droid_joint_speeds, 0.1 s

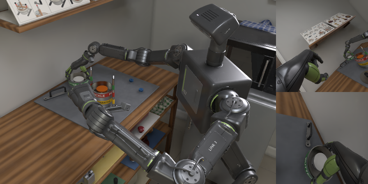R joints 36 57 -11 54 63 -60 -20, 530 -616 52, 1 0 -100, 99 -12 1, 96, tips 17 -18 119, 21 112 121, 4 111 124, -13 107 121, -28 102 103. L joints 78 39 -62 90 128 -39 -45, 541 10 343, 18 -68 -71, -19 68 -71, 23, tips 15 -20 125, 15 -74 125, 6 -43 74, -9 -40 66, -21 -39 60. Torso joints 441. Base. Camera 571 844 933, -23 -80 -56, -97 25 5

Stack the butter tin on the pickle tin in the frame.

[0.04, 0.07, 0.01, 0.10, 0.00, -0.11, 0.07, 0.00, 0.000, 0.000, 0.000, 0.000, 0.000, 0.000, 0.000, 0.000, 0.000, 0.000, 0.000, 0.000, 0.000, 0.000, 0.000, 0.00, 0.02, 0.01, 0.02, 0.00, 0.00, 0.00, 0.76, 0.000, 0.000, 0.000, 0.000, 0.000, 0.000, 0.000, 0.000, 0.000, 0.000, 0.000, 0.000, 0.000, 0.000, 0.000, 0.000, 0.000, 0.000, 0.00]
